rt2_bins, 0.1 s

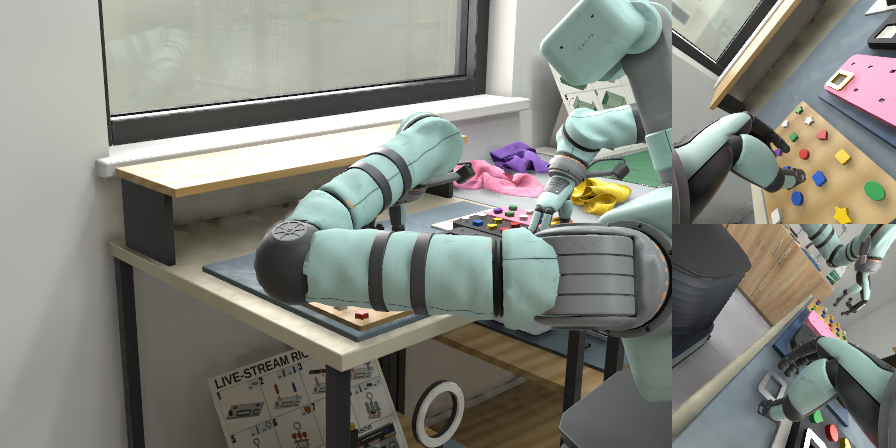R 451 -271 28, 0 2 -100, 9 100 2, 44, tips 13 11 104, 18 68 105, 3 67 105. L 544 70 82, 2 0 -100, -99 14 -2, 16, tips 13 -20 105, 13 -59 105, 5 -37 63. Base. Camera -217 1031 479, 64 -72 -28, -75 -66 0

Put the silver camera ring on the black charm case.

0 128 128 127 128 128 128 141 128 129 128 128 126 128 128 126 128 128 128 128 128 128 128 207 128 128 128 128 128 128 128 128 128 128 128 128
